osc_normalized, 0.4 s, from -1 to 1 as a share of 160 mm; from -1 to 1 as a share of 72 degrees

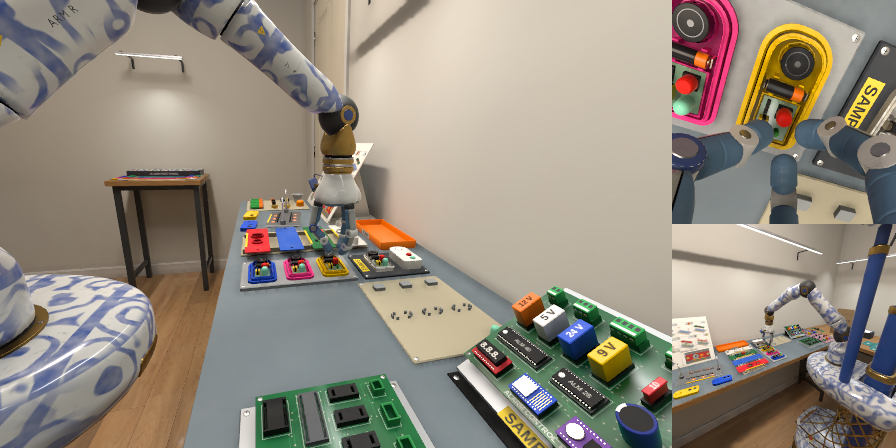R 524 227 61, 1 0 -100, 99 -15 1, 17, tips 0 -17 147, 14 8 147, -14 8 147. Base. Camera 378 -347 265, 23 94 -26, 97 -24 2

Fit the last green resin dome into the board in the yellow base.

[0.325, -0.504, 0.095, 0.001, -0.001, 0.115, 0.75, 0.000, 0.000, 0.000, 0.000, 0.000, 0.000, 0.000, 0.000, 0.000, 0.000, 0.000, 0.000]
